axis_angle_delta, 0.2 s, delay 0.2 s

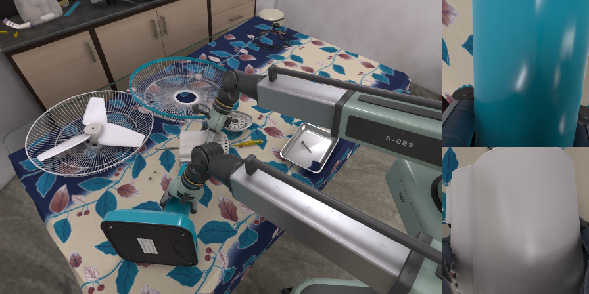R 628 -457 824, 41 30 -86, 8 -95 -29, 120, tips 0 -68 147, 12 68 147, -12 69 147. L 690 -234 804, 45 10 -89, -89 8 -45, 0, tips 0 13 140, 12 3 141, -12 0 142. Camera 514 117 1488, 6 -66 -75, -100 -7 -2

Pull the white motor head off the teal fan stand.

right position: -0.2 -0.3 0.9; rotation: 0.58 -0.71 0.39 0.6; gripper: 10.5; thumb: 0.0 3.3 0.5; index: 0.0 -3.4 0.4; middle: 0.0 -2.8 0.5
left position: 0.0 0.2 0.5; rotation: -0.60 -0.67 -0.44 0.2; thumb: 0.0 -1.7 -0.7; index: 0.0 1.3 -0.6; middle: 0.0 1.6 -0.8
